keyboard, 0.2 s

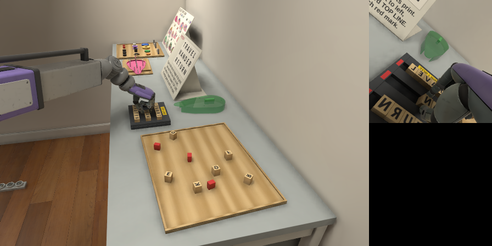R -149 522 926, 3 100 0, 97 -3 24, 1, tips 15 32 122, 16 63 122, 7 33 72, -8 29 66, -17 31 58. Base. Camera 1385, 1 53 85, 100 -1 0

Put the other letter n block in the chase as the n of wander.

> f1 s1 x1
